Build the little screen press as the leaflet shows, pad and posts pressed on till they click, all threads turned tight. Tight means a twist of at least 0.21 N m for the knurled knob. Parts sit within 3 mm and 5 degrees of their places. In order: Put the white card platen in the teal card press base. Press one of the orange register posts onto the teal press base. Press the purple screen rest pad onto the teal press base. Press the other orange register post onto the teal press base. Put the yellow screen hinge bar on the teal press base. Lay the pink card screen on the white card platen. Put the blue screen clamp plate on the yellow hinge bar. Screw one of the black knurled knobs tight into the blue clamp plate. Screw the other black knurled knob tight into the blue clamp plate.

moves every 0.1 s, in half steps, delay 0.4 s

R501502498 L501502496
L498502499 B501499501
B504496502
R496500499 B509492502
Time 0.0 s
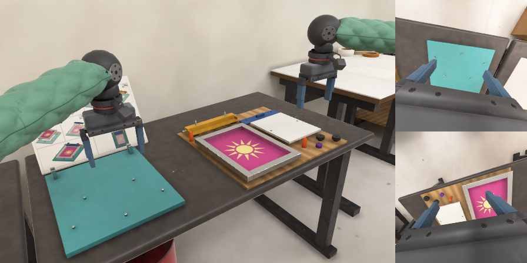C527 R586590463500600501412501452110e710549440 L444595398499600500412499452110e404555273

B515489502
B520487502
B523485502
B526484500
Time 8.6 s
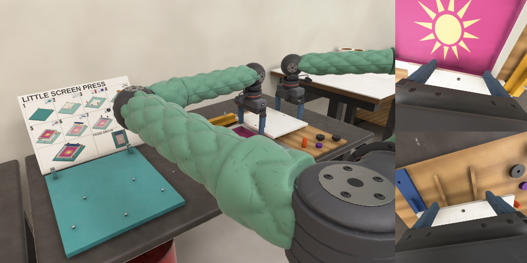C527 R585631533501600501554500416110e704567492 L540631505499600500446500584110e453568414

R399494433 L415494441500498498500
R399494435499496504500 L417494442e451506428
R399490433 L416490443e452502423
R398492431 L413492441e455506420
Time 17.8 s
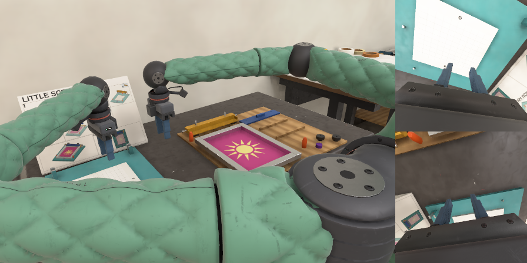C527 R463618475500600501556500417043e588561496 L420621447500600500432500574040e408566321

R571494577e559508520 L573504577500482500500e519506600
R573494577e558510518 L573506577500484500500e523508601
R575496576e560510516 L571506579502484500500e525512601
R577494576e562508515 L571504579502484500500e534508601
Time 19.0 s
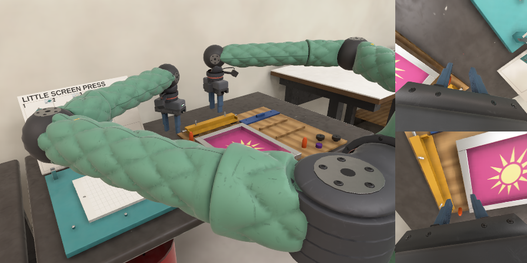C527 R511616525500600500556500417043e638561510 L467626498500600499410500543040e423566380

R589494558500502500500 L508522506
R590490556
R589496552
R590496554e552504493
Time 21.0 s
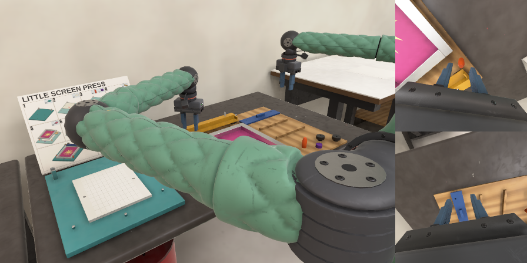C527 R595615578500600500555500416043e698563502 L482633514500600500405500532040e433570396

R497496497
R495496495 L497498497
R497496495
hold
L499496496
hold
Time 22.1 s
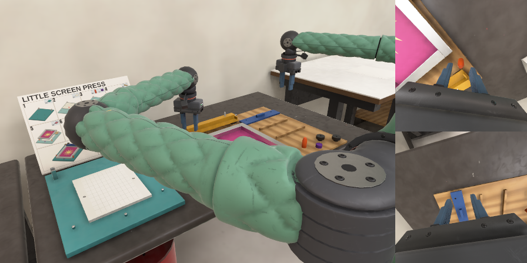C527 R595615578500600500555500416043e698563502 L482633514500600500405500532040e433570396

L501532496
L500518498
L500508498
hold
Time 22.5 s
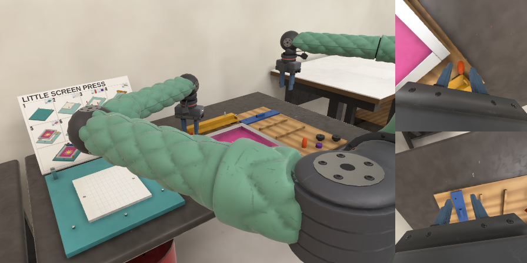C527 R595615578500600500555500416043e698563502 L482642514500600500405500532040e433574397

hold
L499496496500500500460
hold
hold
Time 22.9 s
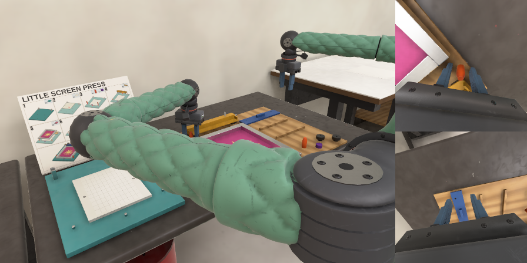C527 R595615578500600500555500416043e698563502 L482646514499600500405499532040e434576397

L501498498
hold
hold
L500488498e510500514
L500466498e507484511
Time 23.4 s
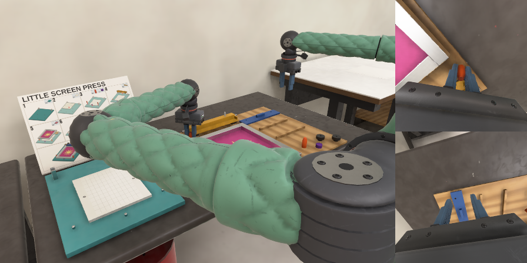C527 R595615578500600500555500416043e698563502 L482645514499600500405499532017e434576397

L496438493
L488418478
L477416458
R499494496 L461444434
L449470414e460490432
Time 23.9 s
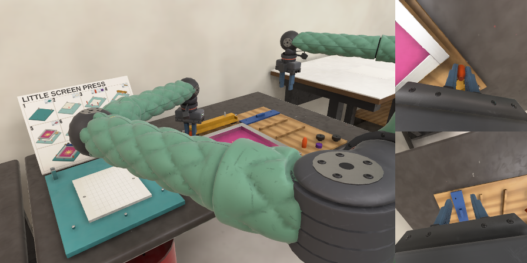C527 R595615578500600500555500416043e698563502 L482643514499600500405499532017e434574397

L446490406e457500420
L445494404e461502419
L445498403
L448498406
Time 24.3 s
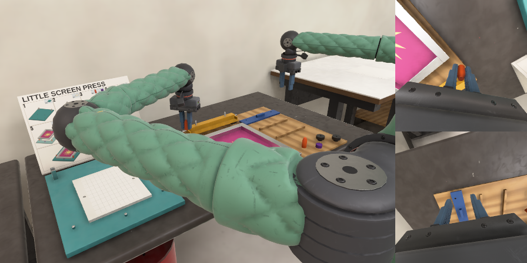C527 R595615578500600500555500416043e697563502 L477628506499600500405499532017e428568388

L446496406
L445498403e473506410
L445498403e480500410
L445498404e481504410
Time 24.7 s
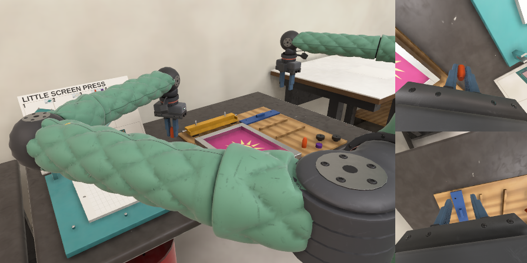C527 R595615578500600500555500416043e698563502 L465627486499600500405499533017e417567368

Re481504507 L446500406e486510411
L446496406e490504410
L445500404e494508409
L446494408e498502410
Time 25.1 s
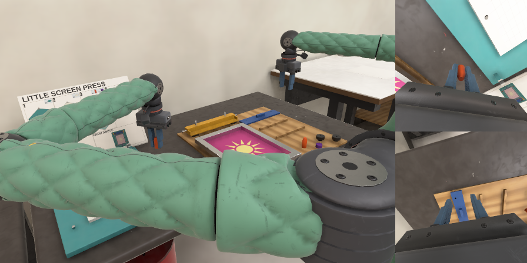C527 R595614578500600500555500416043e698563502 L453626466499600501405499532017e411566346

L445496404e501500407
L448498406
L448496406
L448498406
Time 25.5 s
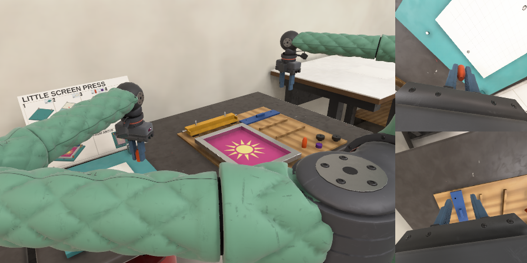C527 R595615578500600500555500416043e697563502 L441627446499600500405499533017e408568324

L448498406
L448498406
L448496406e523498418
L448500408
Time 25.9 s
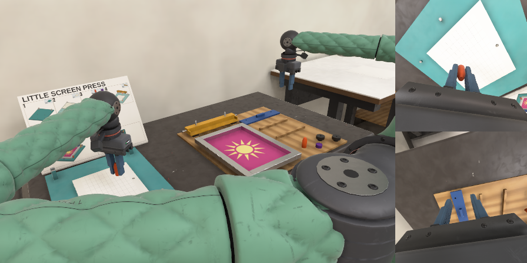C527 R595614578500600500555500416043e697563502 L428627426500600500405499533017e409568301

L451508413
L456520422
L474530455
L491532482
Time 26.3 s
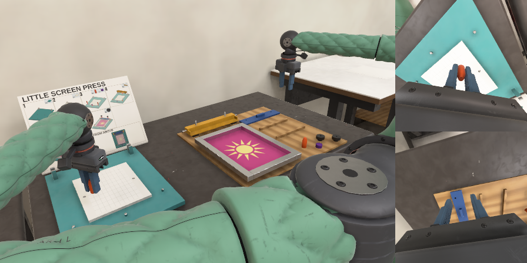C527 R595614578500600500555500416043e697563502 L416627406500600500405500532017e413569279

L500518494
hold
hold
hold
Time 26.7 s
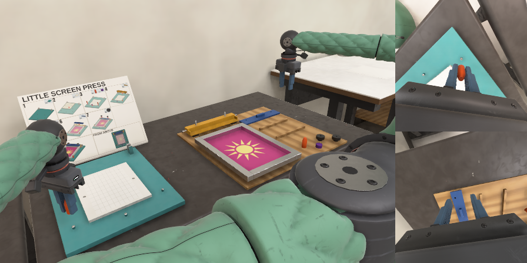C527 R595614578500600500555500416043e697563502 L407631391500600500405500532017e418569265

hold
L502496501
L503496503
L503496503
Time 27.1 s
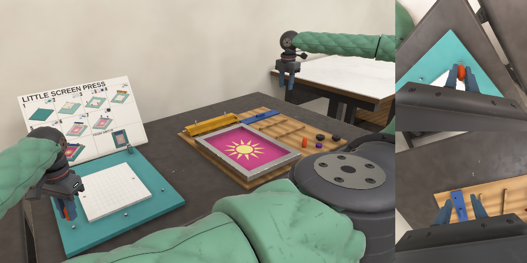C527 R595614578500600500555500416043e697563502 L406634390500600500405500532017e418570264

hold
hold
hold
hold
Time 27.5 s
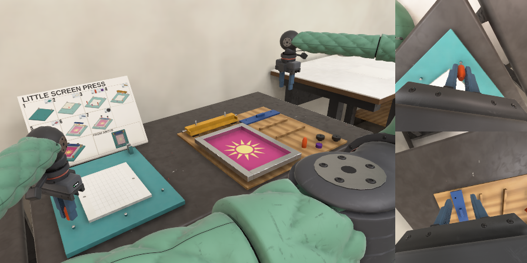C527 R595614578500600500555500416043e697563502 L406634391500600500405500532017e418570265

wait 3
L503516497
L503534497
L501532498
L502520500
L503514497
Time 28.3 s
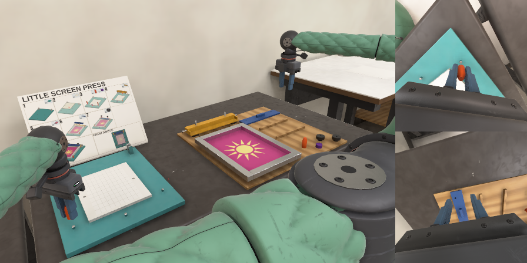C527 R595614578500600500555500416043e697563502 L406634391500600500405500532017e418570265

L503512497
L502510500
L502512500
L502514500
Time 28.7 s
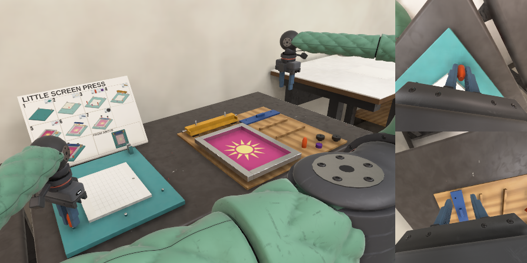C527 R595614578500600500555500416043e697563502 L406641391500600500405500532017e418570265

L502520500
L502520500
L502518500
L502512500
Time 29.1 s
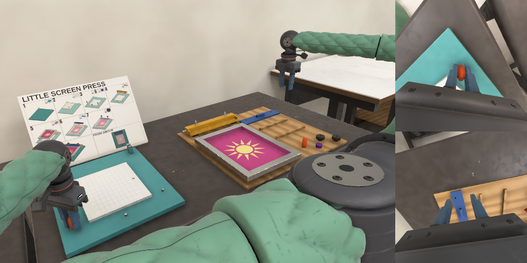C527 R595614578500600500555500416043e697563502 L407643391499600500405499532017e418571265

L502506500
L502498500
L502492500
hold
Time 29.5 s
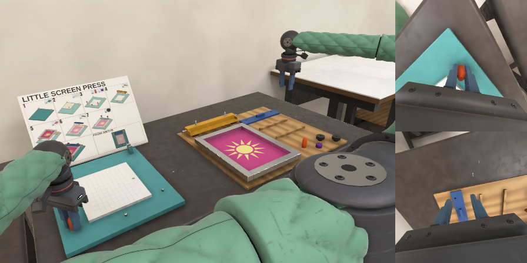C527 R595614578500600500555500416043e697563502 L407643391499600500405499532017e418571266

hold
hold
hold
L502492500500500500523
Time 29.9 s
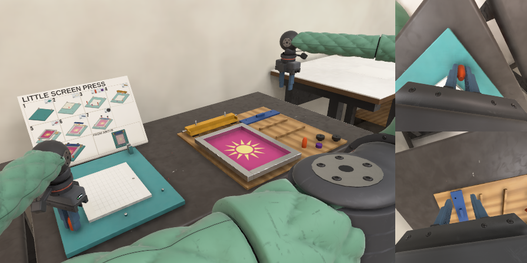C527 R594615578500600500555500416043e697563502 L407643391500600500405500532017e418571266

hold
hold
hold
L502492500
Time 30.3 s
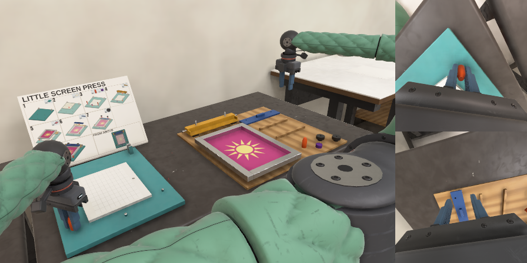C527 R595614578500600500555500416043e697563502 L407643391500600500405500532017e418571265

L502470500
L507446502
L530432513500496500500
L554436526500494500500
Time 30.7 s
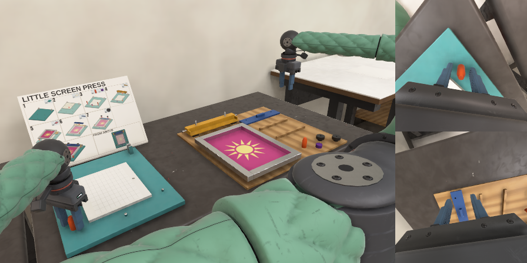C527 R595614578500600500555500416043e697563502 L407642391500600500405500532040e418571265

L578458540500494500500
Re486504503 L595482548500494500500e476496562
L599496551500494500500e472496571
L599496551500496500500e474498577
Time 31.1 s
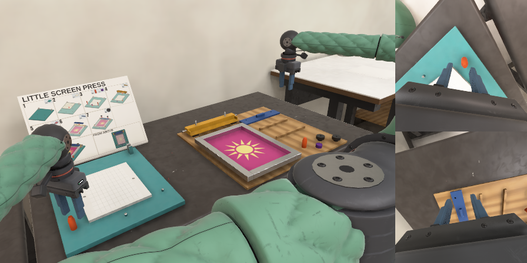C527 R595614578500600500555500416043e697563502 L410632393500600500405500531040e418570266

L599498549500496500500e475502581
L599496551500494500500e476500586
L599496549500494498500e478500592
L601498551500496498500e480500600
